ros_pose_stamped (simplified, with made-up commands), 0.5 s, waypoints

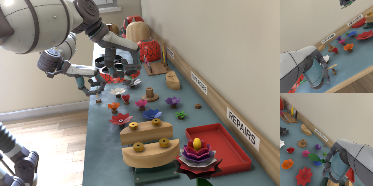R 644 -200 194, 0 0 -100, 94 34 0, 0, tips 24 44 133, 27 68 135, 9 54 88. L 493 69 35, 31 3 -95, -95 -9 -31, 0, tips 25 -47 133, 28 -66 135, 9 -55 81. Base. Camera 691 -1054 503, -1 92 -40, 99 -3 -10
right_pose: {position: {x: 0.6440, y: -0.2001, z: 0.1942}, orientation: {x: 0.574, y: 0.819, z: 0.000, w: 0.002}}
right_gripper: {position: 0.0000}
right_thumb: {thumb_x: 0.0239, thumb_y: 0.0439, thumb_z: 0.1328}
right_index: {index_x: 0.0274, index_y: 0.0684, index_z: 0.1352}
right_middle: {middle_x: 0.0086, middle_y: 0.0543, middle_z: 0.0881}
left_pose: {position: {x: 0.4931, y: 0.0694, z: 0.0348}, orientation: {x: -0.731, y: 0.664, z: -0.106, w: 0.117}}
left_gripper: {position: 0.0000}
left_thumb: {thumb_x: 0.0247, thumb_y: -0.0466, thumb_z: 0.1326}
left_index: {index_x: 0.0280, index_y: -0.0660, index_z: 0.1352}
left_middle: {middle_x: 0.0086, middle_y: -0.0548, middle_z: 0.0807}
base: {forward: 0.0000, left: 0.0000, turn_left: 0.000}

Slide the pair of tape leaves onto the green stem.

right_pose: {position: {x: 0.6441, y: -0.2004, z: 0.1944}, orientation: {x: 0.575, y: 0.818, z: 0.000, w: 0.001}}
right_thumb: {thumb_x: 0.0241, thumb_y: 0.0454, thumb_z: 0.1322}
right_index: {index_x: 0.0276, index_y: 0.0676, index_z: 0.1348}
right_middle: {middle_x: 0.0085, middle_y: 0.0542, middle_z: 0.0889}
left_pose: {position: {x: 0.5061, y: 0.0668, z: 0.0598}, orientation: {x: -0.739, y: 0.652, z: -0.152, w: 0.081}}
left_gripper: {position: 0.0004}
left_thumb: {thumb_x: 0.0243, thumb_y: -0.0487, thumb_z: 0.1319}
left_index: {index_x: 0.0285, index_y: -0.0630, index_z: 0.1335}
base: {forward: -0.0001, left: 0.0000, turn_left: 0.000}
